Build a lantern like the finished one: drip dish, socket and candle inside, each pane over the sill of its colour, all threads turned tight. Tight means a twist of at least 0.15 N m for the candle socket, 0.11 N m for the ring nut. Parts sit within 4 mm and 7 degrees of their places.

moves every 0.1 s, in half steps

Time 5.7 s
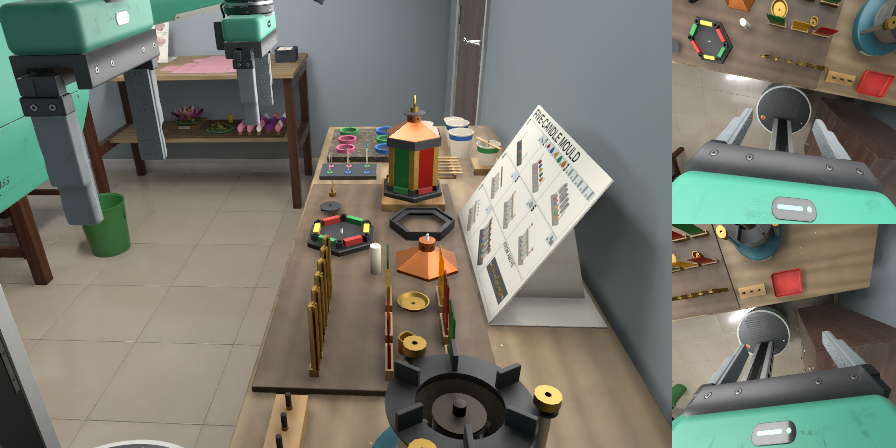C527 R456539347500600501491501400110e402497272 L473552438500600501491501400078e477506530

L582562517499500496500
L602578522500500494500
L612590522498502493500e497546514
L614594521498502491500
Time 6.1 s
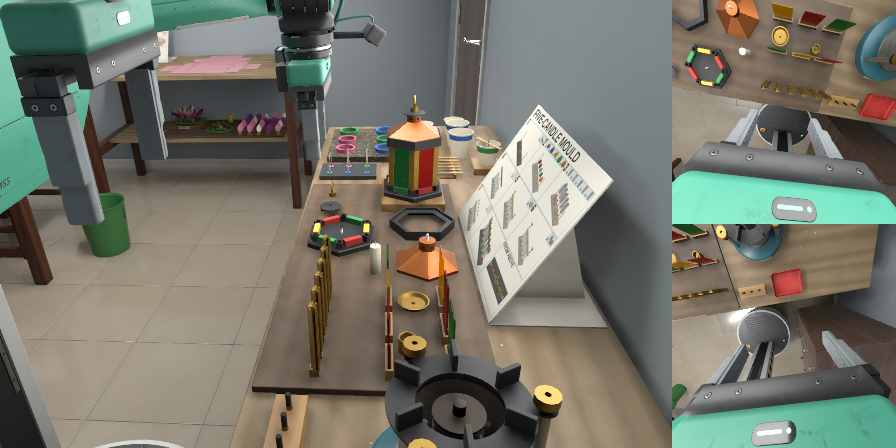C527 R456539347500600500491500400110e402497272 L493569442503600500491500400074e476515533

L616594521498500491500
L612592520498500491500
L606596521
L593594517500500494500e508540475
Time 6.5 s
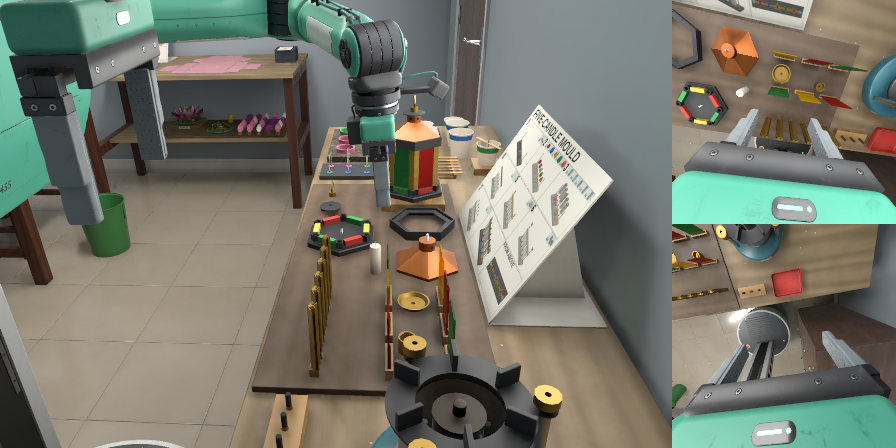C527 R456539347500600501491500400110e402498272 L518590446507600499490500400074e477527532

L571592512500500494500
L546584507
L521570505
L506550501
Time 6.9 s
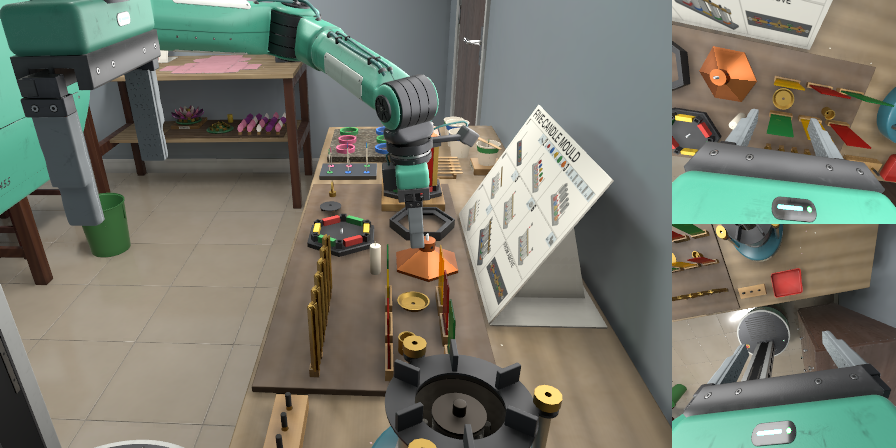C527 R456539347500600501491500400110e402497272 L529608448509600500490501400074e478535528

L500530502499500498500
L498514500
hold
L498500501
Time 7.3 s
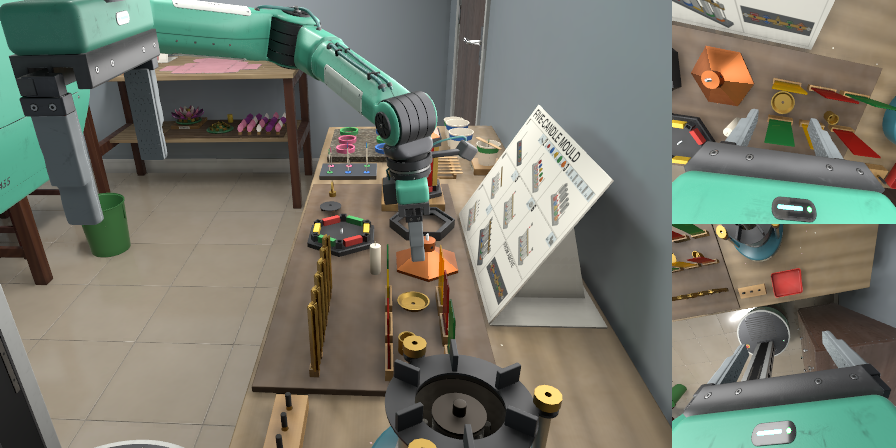C527 R456539347500600501491500400110e402497272 L529613448510599499490500400074e478537527

hold
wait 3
L498496501
L495496503
hold
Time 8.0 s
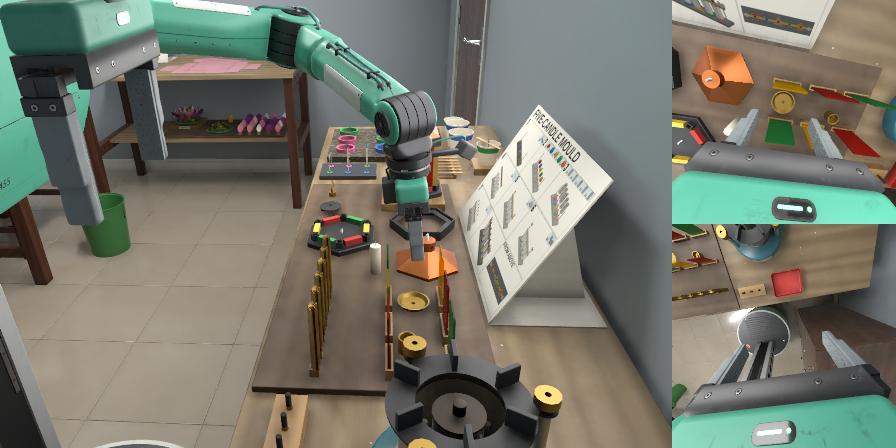C527 R456539347500600501491501400110e402497272 L529613448510599499490500400074e478537527

hold
hold
L498504501
L496510501
L494526500
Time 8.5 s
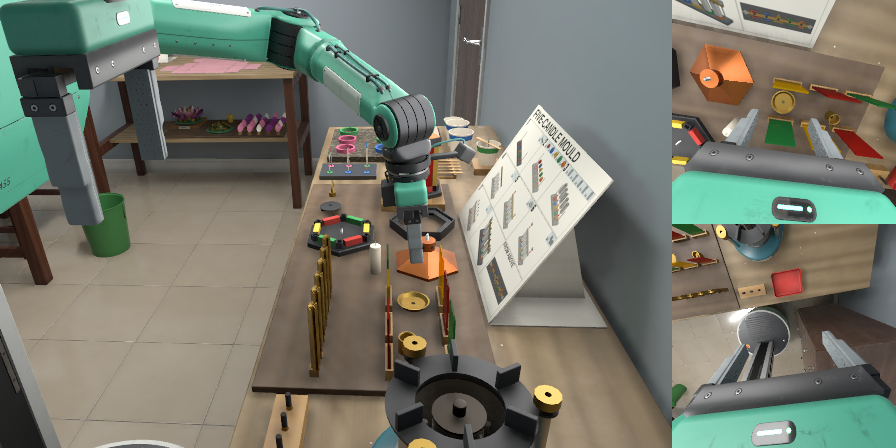C527 R456539347500600501491501400110e402497272 L529615448510599499490500400074e478538527

L496542501e501518488
L498556501e499524487
L500560502e500528484
L498564501
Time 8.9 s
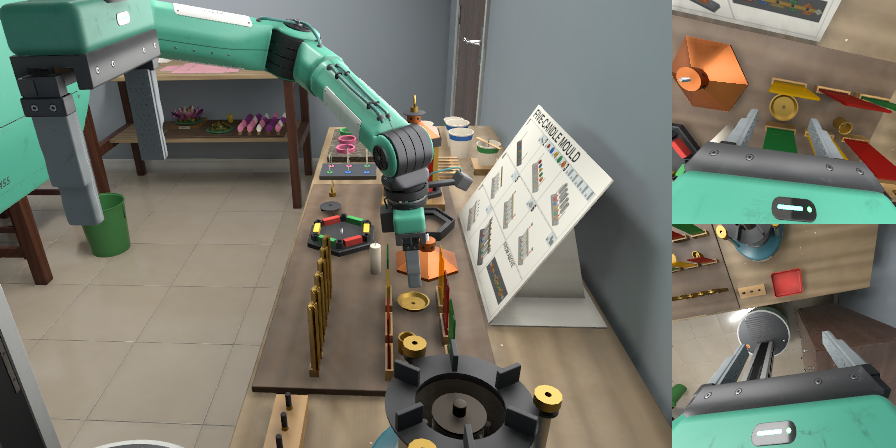C527 R456539347500600501491501400110e402497272 L528627448510599499490500400074e477543525

L498560501
L498556501
L498550501
L500534502
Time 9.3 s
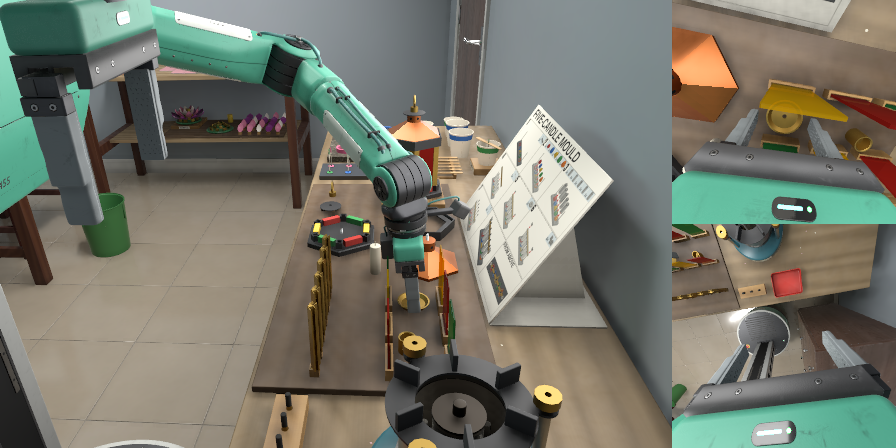C527 R456539347500600501491500400110e402497272 L528639448510600499490500400074e476550523

L498518501500500500478
hold
hold
hold
L500496502
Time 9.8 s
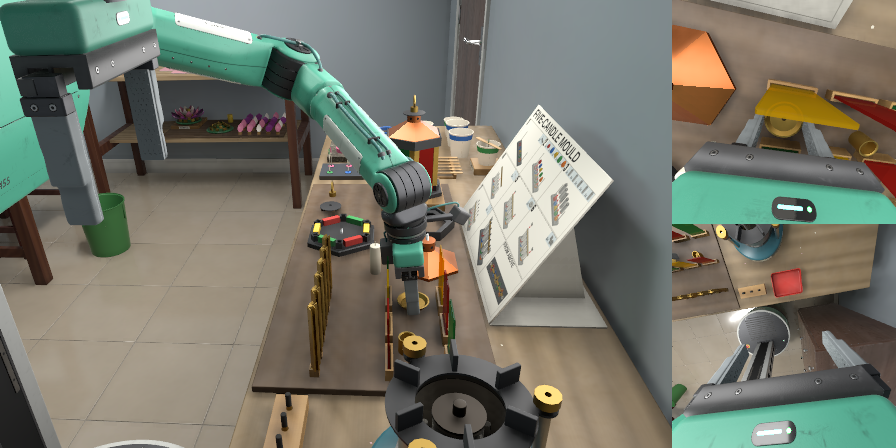C527 R456539347500600501491501400110e402497272 L528641448510600499490500400057e476551522

L500490502
L498478501
L498450501
L498422501e507460514
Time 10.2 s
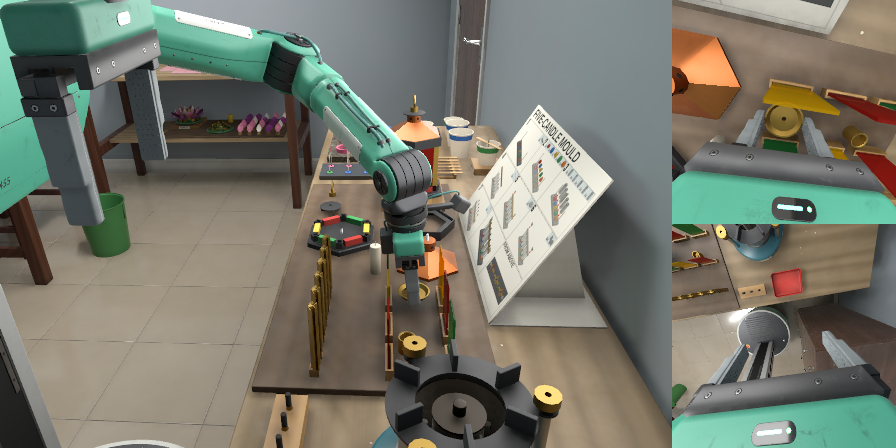C527 R456539347500600501491501400110e402497272 L528633448510599499490500400057e476549523

L498402501e508448517
L497400503e506450516
L496404509e501454521
L489418518e496464526
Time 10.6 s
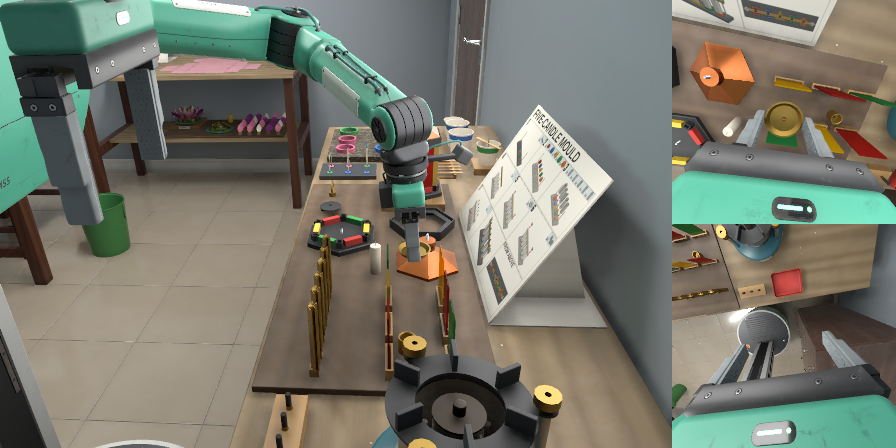C527 R456539347500600501491501400110e402497272 L528613449510599499490500400057e477538528

L479446544e481474549
L465474572e468484568
L455492596e453486587
L447498610
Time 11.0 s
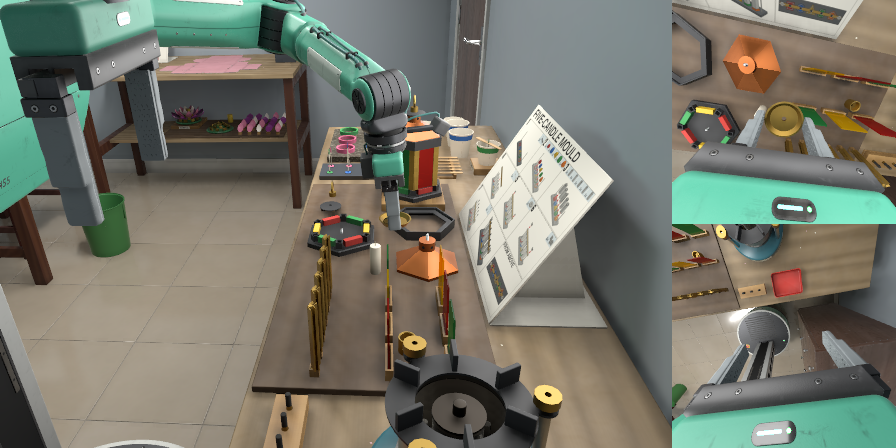C527 R456539347500600501491501400110e402497272 L520608466510599499490500400057e471533543

L444502614500500500500
L444508616
L446524614
L447544612e422500571
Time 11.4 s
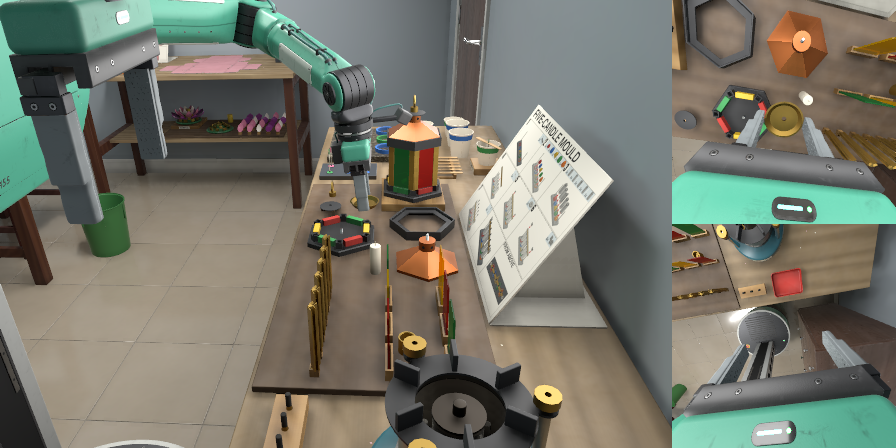C527 R456539347500600501491501400110e402497272 L508611490510599499490500400057e454532563

L448566607e425502561
L454578600
L464576576
L475562549
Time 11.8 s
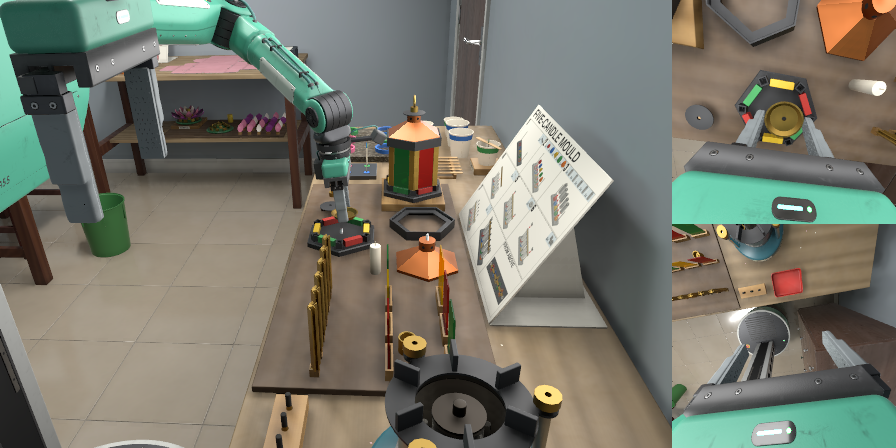C527 R456539347500600500491500400110e402497272 L500627509510600499490500400057e439534574

L487540526
L496518507
L498506500
hold
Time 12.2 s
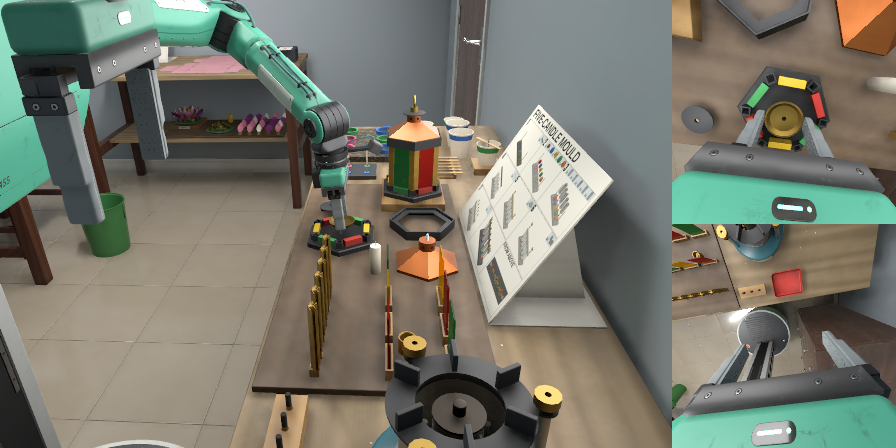C527 R456539347500600500491500400110e402497272 L499632511510600499490500400057e438536575

hold
hold
hold
hold
L500496498
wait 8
L496500499
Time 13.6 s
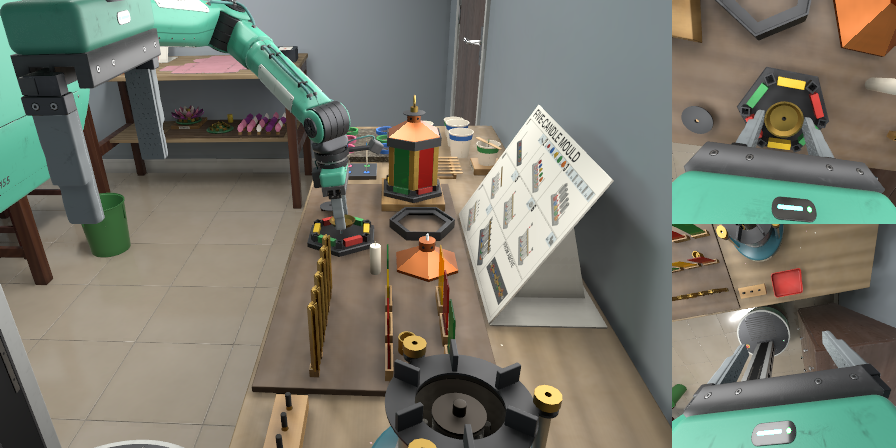C527 R456539347500600500491500400110e402497272 L499631511510599499490500400057e438536575

L495504497
L495506497
L497508497
L496508499
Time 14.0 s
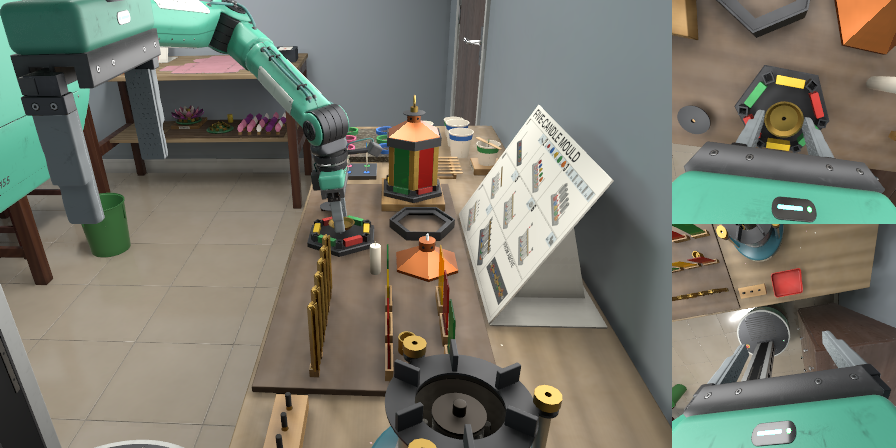C527 R456539347500600500491500400110e402497272 L498633511510599499490500400057e438537574

L498510500
L498510501
L498510500
L498508500
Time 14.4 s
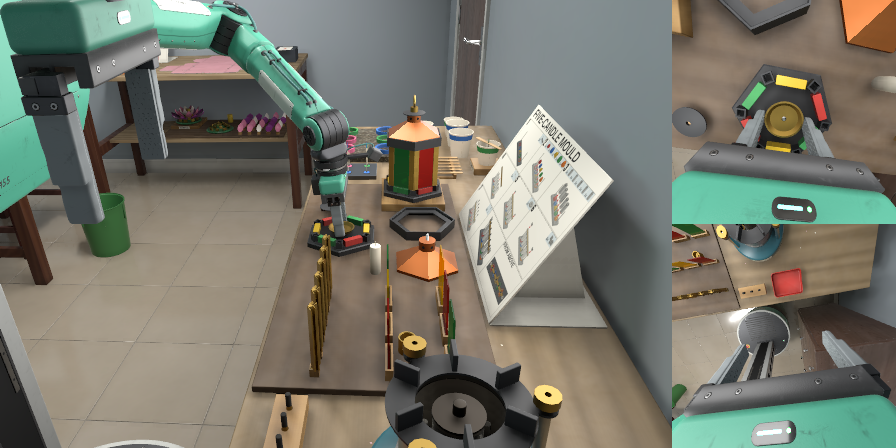C527 R456539347500600500491500400110e402497272 L498636511510600499490500400057e439538574

L498508500
L498508500500500498500
L498504500
L498498500500500500500
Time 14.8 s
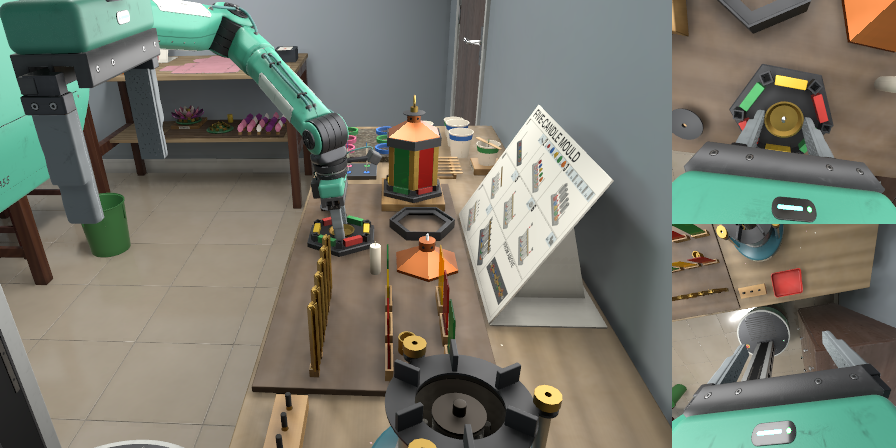C527 R456539347500600500491500400110e402497272 L498637511511599499490500400057e439538574

hold
hold
hold
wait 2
L498498500500500500511
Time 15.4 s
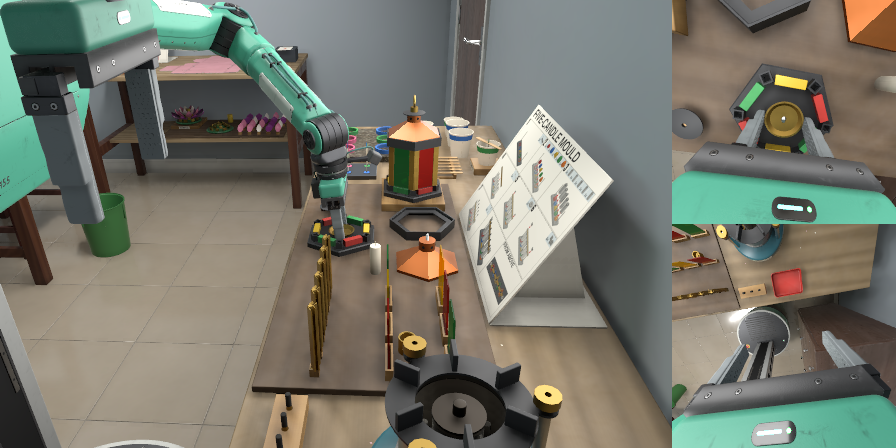C527 R456539347500600500491500400110e402497272 L498637511510599499490500400057e439538573

hold
hold
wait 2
L500492502
L498480500
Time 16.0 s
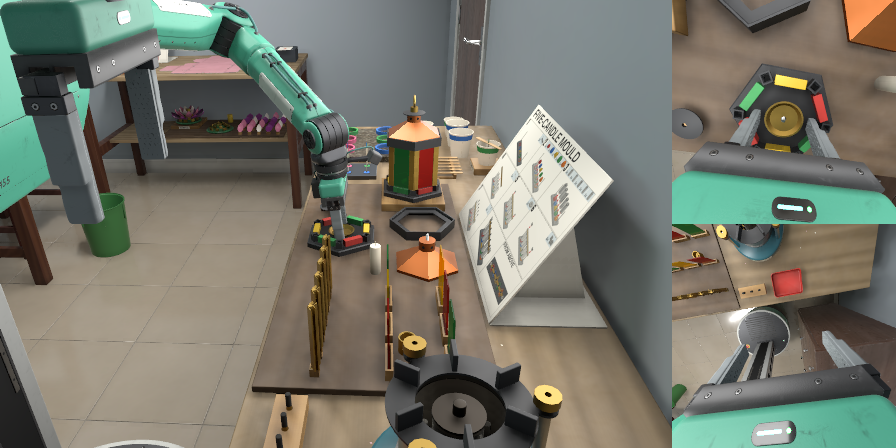C527 R456539347500600500491500400110e402497272 L498637511510599499490500400068e439538574

L500454494
L502426484500500500480
L506408458500500502500
L514402429501500504500
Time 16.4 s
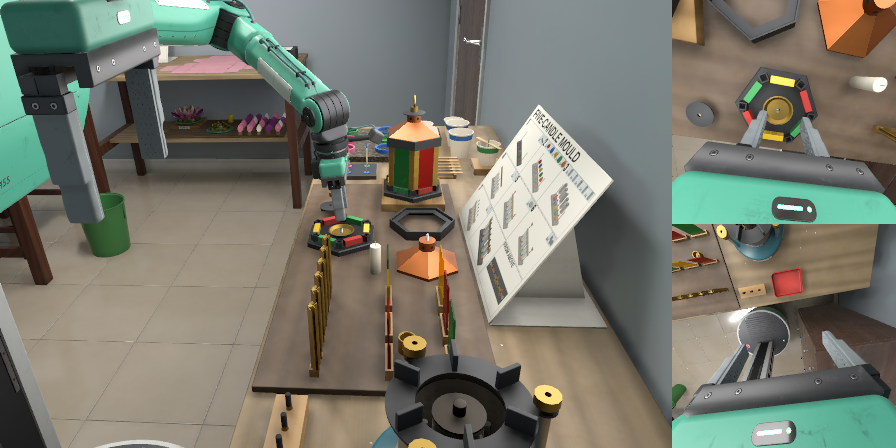C527 R456539347500600500491500400110e402497272 L499622506510600499490500400048e439534574

L520418404502500507500e572486452
L525436387502500509500e589488434
L526464381500500508500e593498418
L526484379500500508500
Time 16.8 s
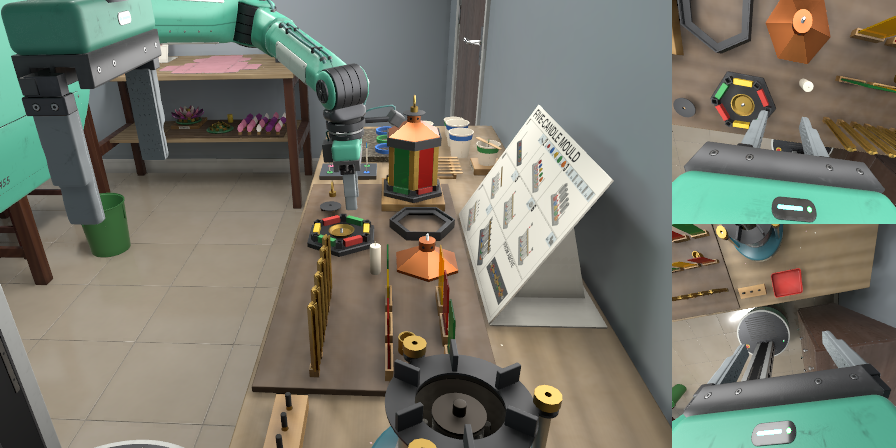C527 R456539347500600500491500400110e402497272 L505609483504600500490500400048e456532561

L525494378500500508500
L524498380500500506500
L526498381500502506500e569512391
L526498381500502506500e561508388
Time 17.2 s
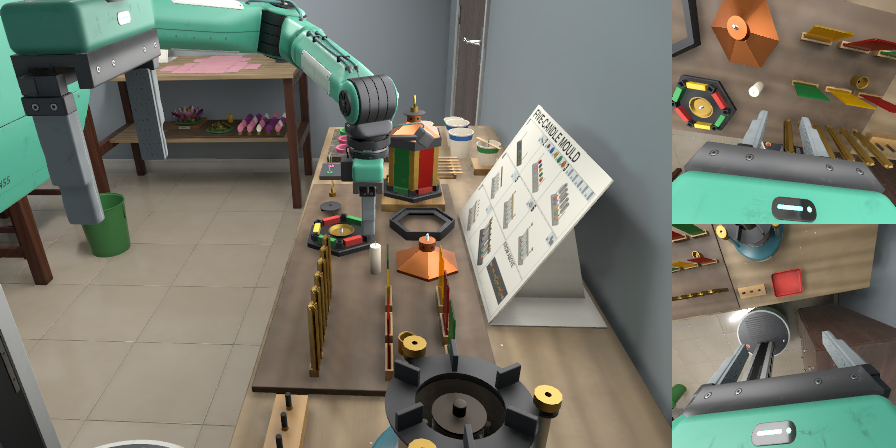C527 R456539347500600500491500400110e402497272 L511608457498600501490501401048e472535539

L526498379500500506500e552510383
L526498381500500508500e542512381
L524502388499500506500e534512383
L522508398499500506500e524514388
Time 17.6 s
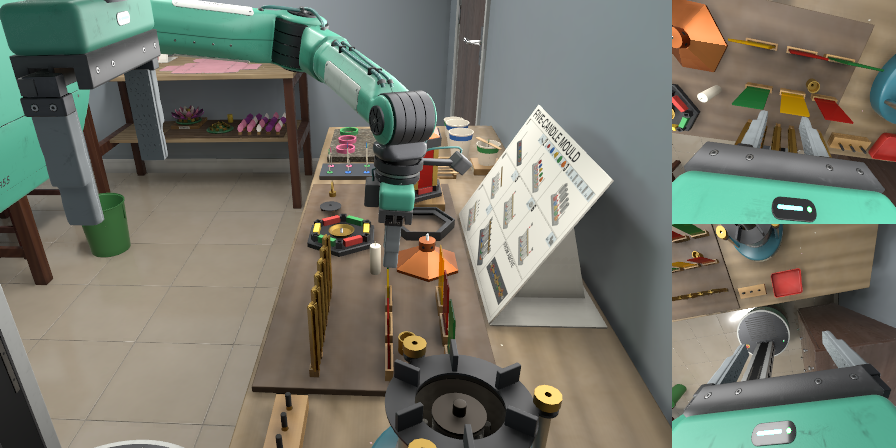C527 R456539347500600501491500400110e402497272 L517609431492600501490501401048e482537513

L516512421499500504500
L511516449500500502500
L506514477
L501506494
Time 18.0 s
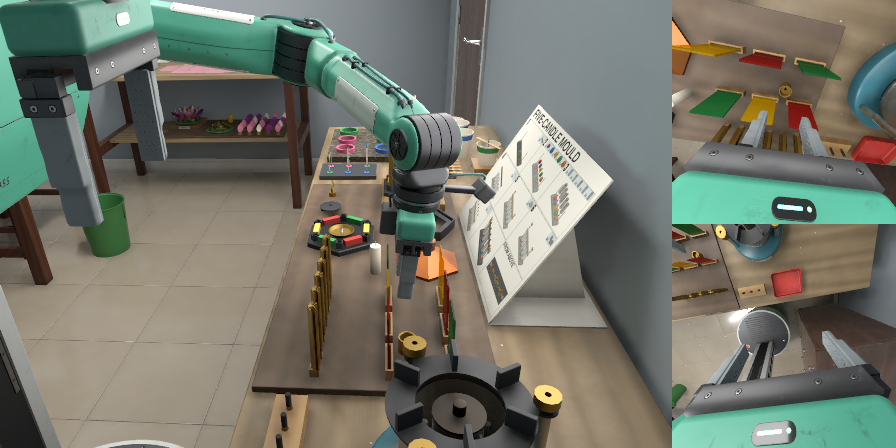C527 R456539347500600501491501400110e402497272 L520612417489599501490500401048e484540499

hold
hold
hold
hold
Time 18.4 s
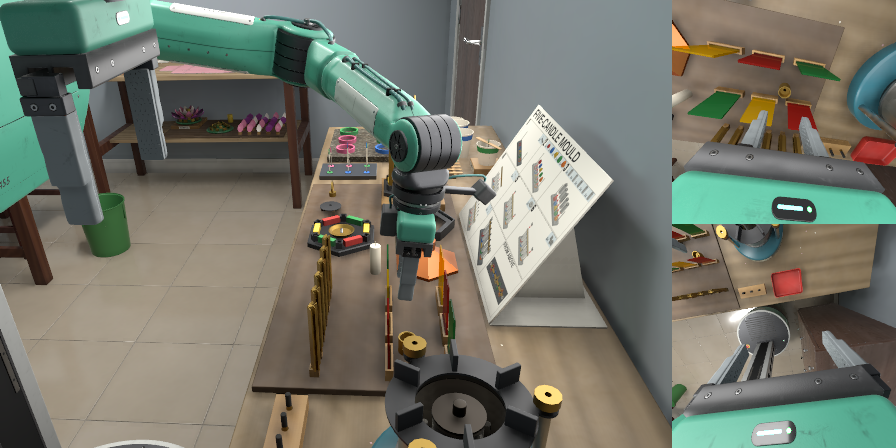C527 R456539347500600501491501400110e402497272 L520612417490599501490500401048e484540499

hold
L499500504
L499500506
hold
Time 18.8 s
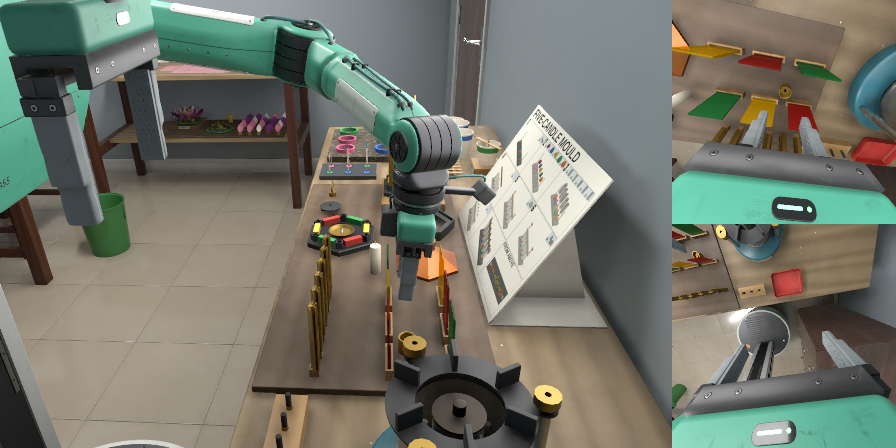C527 R456539347500600501491501400110e402497272 L520612418490599501490500401048e484540499

hold
hold
L497492503500504500500
L497488503500512500490
L500488502499530496500
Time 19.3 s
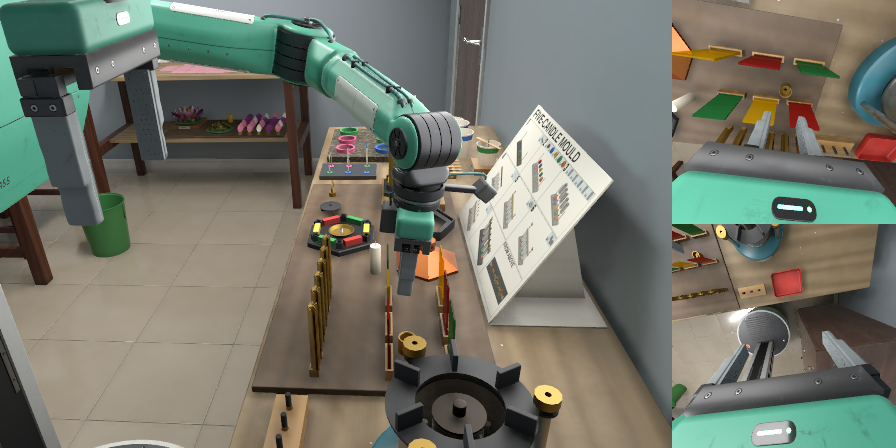C527 R456539347500600501491501400110e402497272 L520611418490600502483500401038e484540499

L501492502500550494500
L501496502498570493500e503486495
L501498502496586493500
L501498502494592492500
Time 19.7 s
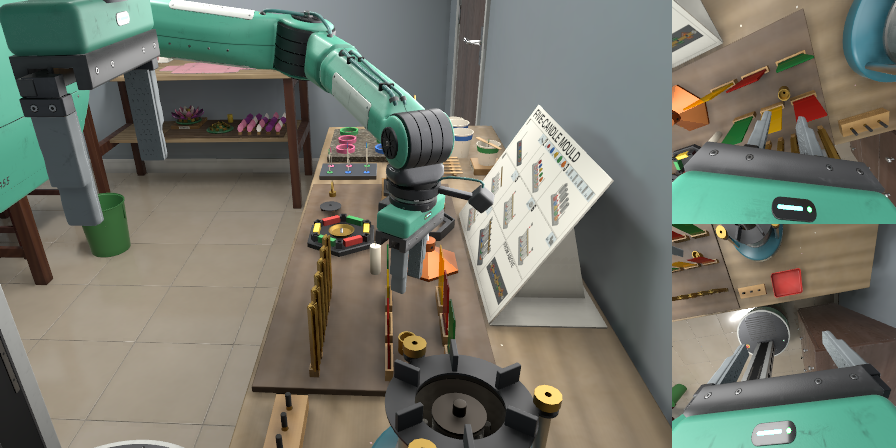C527 R456539347500600501491501400110e402497272 L521611418497600503433500426038e484537500

L501498502494592492500
L502498500493592494500e500494508
L502498500493592496500
L500496500490594498500
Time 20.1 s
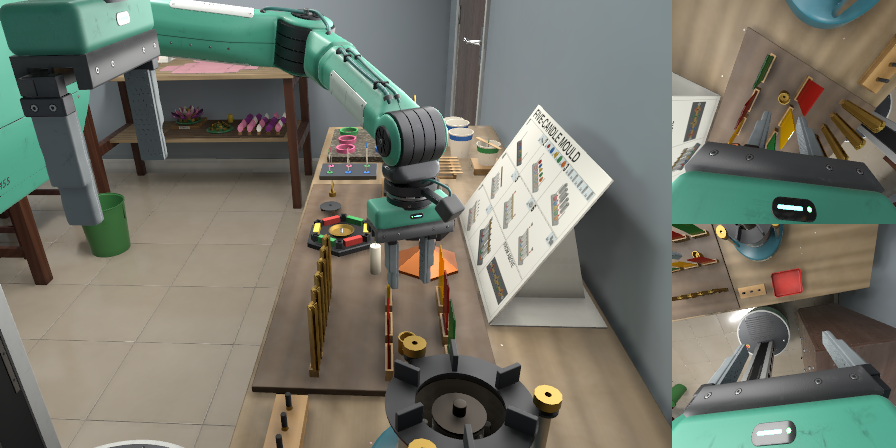C527 R456539347500600501491501400110e402497272 L522611418500600498401500486038e484536502

L498498500490594499500
L498498500492594500500e500502500
L498498501491594502500
L498498501493594504500
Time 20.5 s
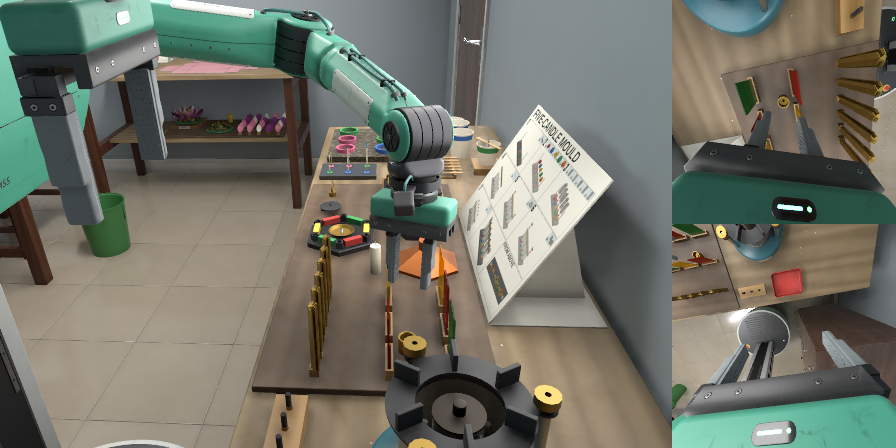C527 R456539347500600501491501400110e402497272 L522611417495600492415500553038e484537504

L497498503493594504500
L495498503494594507500e501502480
L495500505496594507500
L497500503496588507500
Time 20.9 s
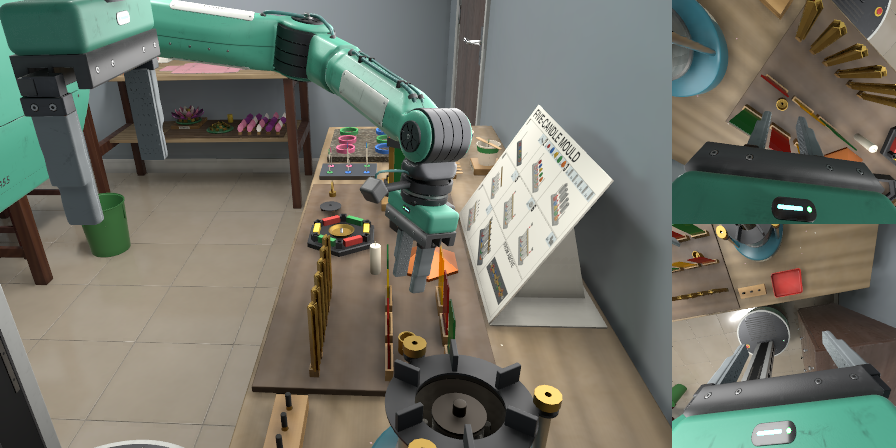C527 R456539347500600501491501400110e402497272 L521611418484599496470499595038e484538501

L497504503498578508500
L497508505499560506500e504498468
L497510505500540502500e501502480
L499504504500518500500e499506489
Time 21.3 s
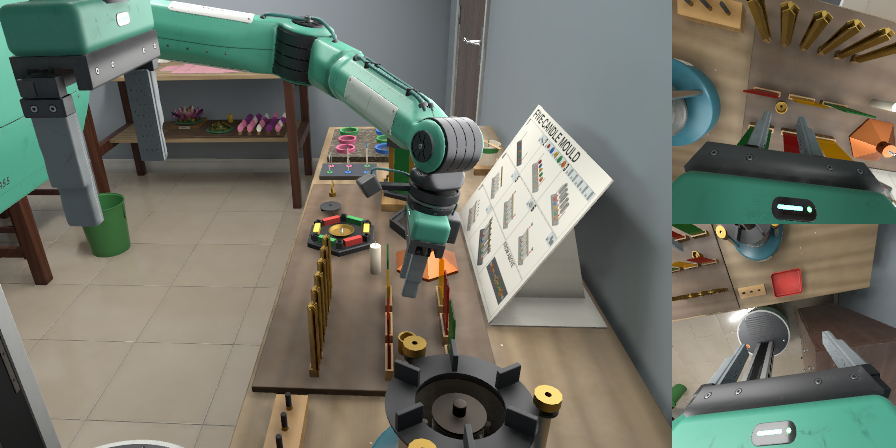C527 R456539347500600501491501400110e402497272 L521613418480598502509500600038e485539495

L497502503500506500500
L498500501
L498500501
hold
hold
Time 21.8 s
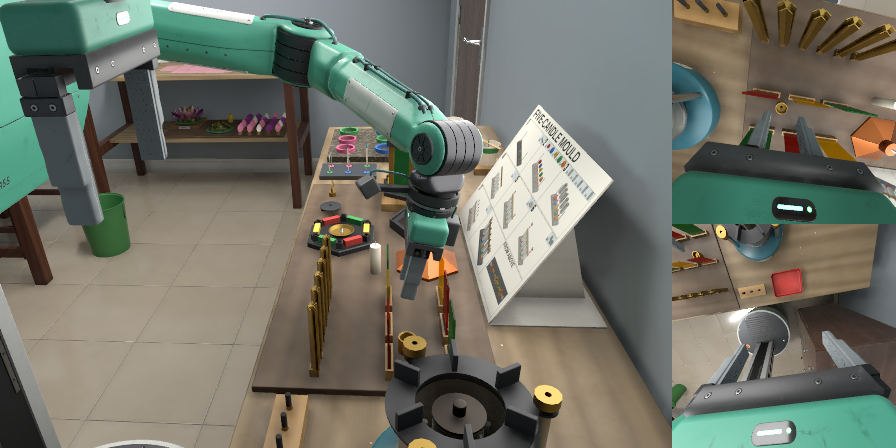C527 R456539347500600501491501400110e402497272 L521613418480598502510500599038e484539495

L500502502
L498508501
L498522500
L498536500
